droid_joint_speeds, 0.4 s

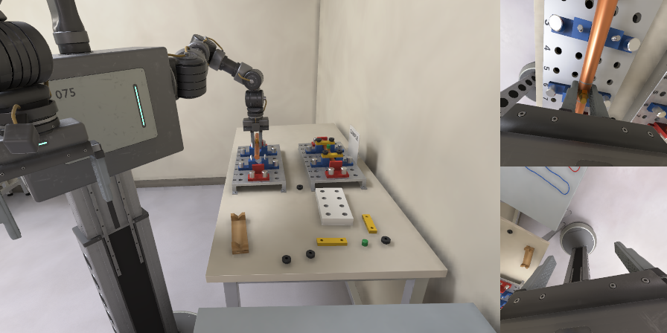R joints 119 27 -82 138 -84 33 -155, 352 -160 389, 0 0 -100, 0 -100 0, 110. L joints 79 142 -113 108 -59 0 8, -66 655 130, 0 0 -100, 72 70 0, 21. Torso joints 860. Camera 801 -205 611, -66 61 -43, 70 71 -6

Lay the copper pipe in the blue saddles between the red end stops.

[0.00, 0.01, 0.00, 0.00, 0.00, 0.00, -0.01, 0.00, 0.08, -0.04, -0.13, -0.16, 0.07, 0.00, -0.11, 1.00, 0.000]
